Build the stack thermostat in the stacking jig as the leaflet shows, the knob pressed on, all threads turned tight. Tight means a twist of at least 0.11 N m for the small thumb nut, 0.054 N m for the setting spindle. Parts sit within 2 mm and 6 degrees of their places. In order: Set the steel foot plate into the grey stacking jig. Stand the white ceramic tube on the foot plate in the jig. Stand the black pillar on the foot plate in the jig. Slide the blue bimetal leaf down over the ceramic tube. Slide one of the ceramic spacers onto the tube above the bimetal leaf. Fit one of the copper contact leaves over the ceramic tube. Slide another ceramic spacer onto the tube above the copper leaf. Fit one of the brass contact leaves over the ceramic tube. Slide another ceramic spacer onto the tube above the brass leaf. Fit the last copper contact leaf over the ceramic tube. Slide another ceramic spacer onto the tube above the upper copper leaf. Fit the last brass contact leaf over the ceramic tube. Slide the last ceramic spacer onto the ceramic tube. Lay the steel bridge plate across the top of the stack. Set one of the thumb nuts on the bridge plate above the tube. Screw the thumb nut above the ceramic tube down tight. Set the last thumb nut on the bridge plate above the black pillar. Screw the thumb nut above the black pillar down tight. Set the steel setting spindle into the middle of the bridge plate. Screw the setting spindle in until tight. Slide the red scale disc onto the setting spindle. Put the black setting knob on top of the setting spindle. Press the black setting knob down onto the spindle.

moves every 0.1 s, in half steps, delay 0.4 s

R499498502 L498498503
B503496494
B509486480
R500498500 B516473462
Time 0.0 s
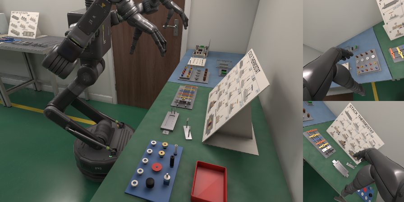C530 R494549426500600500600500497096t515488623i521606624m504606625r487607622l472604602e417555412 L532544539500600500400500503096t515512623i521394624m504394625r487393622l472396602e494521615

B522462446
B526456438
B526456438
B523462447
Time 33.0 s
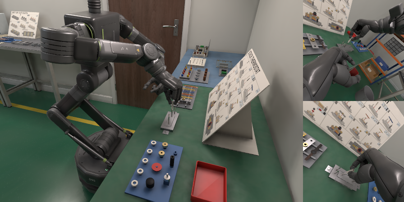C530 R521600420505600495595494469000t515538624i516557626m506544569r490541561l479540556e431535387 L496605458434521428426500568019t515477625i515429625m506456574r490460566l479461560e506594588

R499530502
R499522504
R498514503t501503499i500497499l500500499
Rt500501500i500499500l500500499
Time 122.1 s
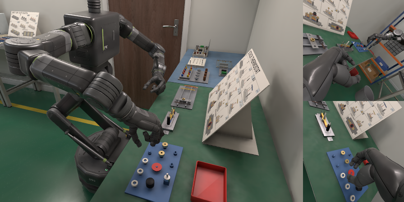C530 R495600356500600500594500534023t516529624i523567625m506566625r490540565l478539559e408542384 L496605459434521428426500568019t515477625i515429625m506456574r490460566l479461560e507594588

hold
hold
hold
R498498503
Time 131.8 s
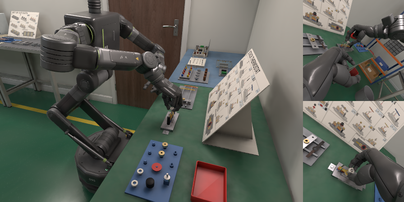C530 R521607420504600500595496469011t515533624i524560626m506558626r490541559l478541554e431540387 L496605459434521428426500568019t515477625i515429625m506456574r490460566l479461560e506595588

R500500503t499506499
hold
R496500499
R497500498503500500500
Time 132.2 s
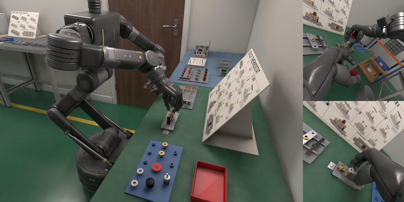C530 R521608420501599489595496470011t515533624i524560626m506558626r490541559l478541554e436538388 L496605459434521428426500568019t515477625i515429625m506456574r490460566l479461560e506595588

R497500498506500499500
R498500499511500495500
R498500499516500494500
R498500499516500494500
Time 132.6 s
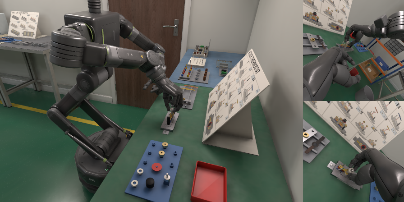C530 R521608420500599487595496470011t514533625i524559626m506558626r490541559l478541554e436538388 L496605459434521428426500568019t515477625i515429625m506456574r490460566l479461560e507594588

R497500500516500494500t501507498
hold
R499498502
hold
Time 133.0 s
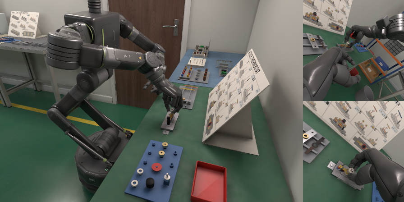C530 R521609420503600495595496470011t514533625i524559626m506558626r490541559l478541554e432539387 L496605459434521428426500568019t515477625i515429625m506456574r490460566l479461560e507594588

hold
hold
R499506502500500503500
R499514502499500504500
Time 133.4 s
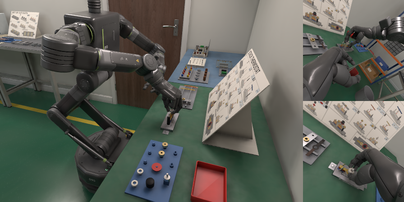C530 R521609420505600501595496469011t515533625i524559626m506558626r490541559l478541554e430540387 L496605458434521428426500568019t515477625i515429625m506456574r490460566l479461560e507594588

R499518502
R499512504500500503500t501505499i500497499m500497499
Rt500502500i500499500m500499500
R499498502500500500500t500499500i500501500m500501500
R499496502t500499500i500502500m500501500
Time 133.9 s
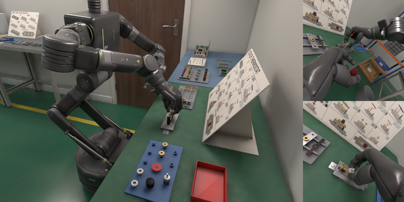C530 R521611420503600501595498469011t515533625i524559626m506558626r490541559l478541554e432541387 L496605459434521428426500568019t515477625i515429625m506456574r490460566l479461560e507594588

R499496502t500498500i500502500m500502500
R499488502t500498500i500503500m500503500
R499478502t500495500i500505500m500507500r500500501l500500501
R500456503499500502500i500505500m500507500r500500502l500499502
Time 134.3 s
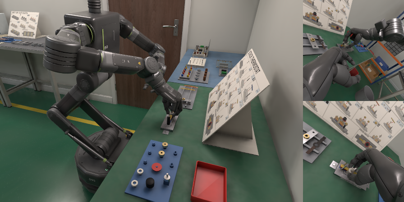C530 R521612420502600501595498469013t515532625i524560626m506559626r490541559l478541554e432541387 L496605459434521428426500568019t515477625i515429625m506456574r490460566l479461560e507594588

R499442504498500503500r500500503l500499504
R499440504498500503500r500500503l501499504
R498452503
R499470502r500500502
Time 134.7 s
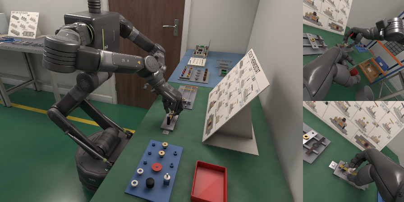C530 R521611420502600501595498469020t515529625i524564626m506563626r490541560l478541554e431540387 L496605459434521428426500568019t515477625i515429625m506456574r490460566l479461560e507594588

Rl500500501
Rm500500499r500500502
Rr500499501
Rr500499501
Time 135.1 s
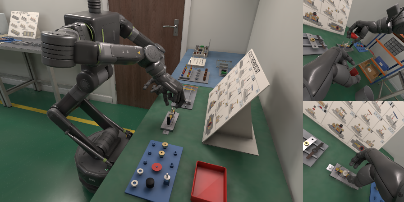C530 R521601420500600500595500469026t515526625i524567626m506568626r490541563l479539558e431537387 L496605459434521428426500568019t515477625i515429625m506456574r490460566l479461560e507594588

Rt501499500i500502500m500499500
Rt500491501i498511502m499492496
Rt500478502i497525502m499479477
Rt500468499i494531499m500478462
Rt500472497i494525496m501488460
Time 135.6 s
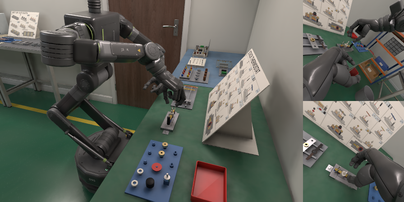C530 R521600420500600500595500469027t515526625i524568626m506567625r490540566l479539559e431536387 L496605459434521428426500568019t515477625i515429625m506456574r490460566l479461560e507594588

Ri495513496m501497479
Rt500493498i497505498m501499491
Rm500500495
hold
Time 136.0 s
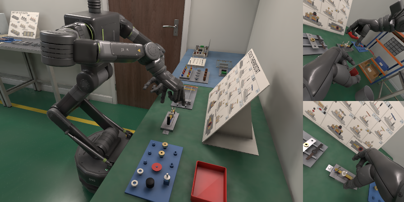C530 R521600420500600500595500469063t515495625i518601626m506543586r490540566l479539559e431536387 L496605459434521428426500568019t515477625i515429625m506456574r490460566l479461560e507594588

R501498506500498500500t500505501i499494501
R503496512500496500500t500511501i500488501
R512496528500492500500t500512501i500488501e520488507
R520496544500486500500t500511499i500492498 Le500500500
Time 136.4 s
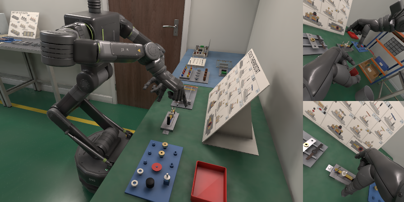C530 R521600420500600500595500469071t515488623i515604624m506543576r490540566l479539559e431536387 L496605459434521428426500568019t515477625i515429625m506456574r490460566l479461560e507594588

R530496564500478500500t500510493i500492489
R537498579499468502500t501512485i501489482
R543494588500462500500t501510484i501490485
R545494592500456500500t501509489i501490492e564488531
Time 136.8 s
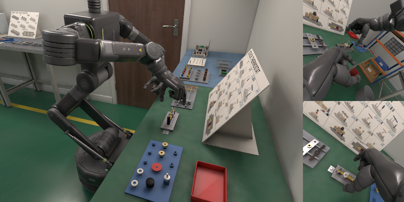C530 R523599423500600500596500473052t515500624i515591626m506543574r490540566l479539559e432536387 L496605458434521428426500568019t515477625i515429625m506456574r490460566l479461560e507594588

R542494589501456498500t501511495i501490498 Le500500500
R541494586498454499500t501510499i502489500
R538498584500454500500t501510500i501495501
R540494581501456498500i500495500e556496538
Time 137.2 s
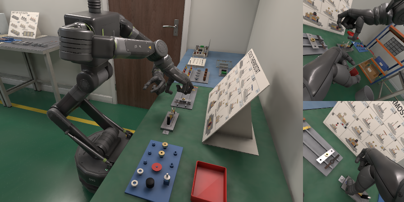C530 R531599439499600500600501497028t516516608i516575608m506543574r490540566l479539559e445534393 L496605459434521428426500568019t515477625i515429625m506456574r490460566l479461560e507593588

R537496579501456498500t500505500i500497500
R537496576501456498500t499495499i500498499
R537496579500454500500t500497499i501496499m500500497r500500498l500500498
R537496579500454500500t500502500i500499500m500501500r500500501l501500500
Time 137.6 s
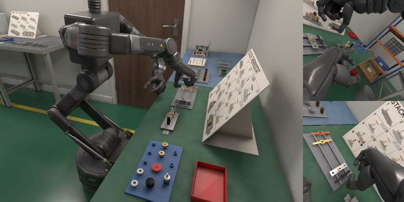C530 R538599453499600500597501524013t517527607i518566608m506543574r490540566l479539559e454534398 L496605459434521428426500568019t515477625i515429625m506456574r490460566l479461560e507594588

R539496580498454499500t501503500m500500501l500500501
R539496580501454498500t500501500l500500501
R539494582501456498500t500501499i500497499m500500499r500500499l500500499e558526569
R541496584501456498500t500502500i499500500m500500501r499500500l501500500
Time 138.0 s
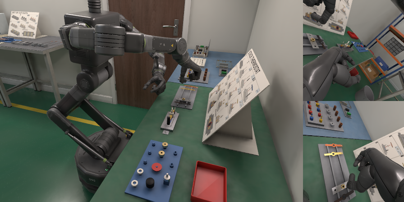C530 R547598470499600500584501554010t517527606i518562607m506543573r490540565l479539558e467536408 L496605459434521428426500568019t515477625i515429625m506456574r490460566l479461560e507594588

R537496579498460499500t500502500i500498500m500501500r500500499
R530500564498466499500i500501500m500500501r500500501l500500501
R522504548500474497500
R512514528501482498500i500501500
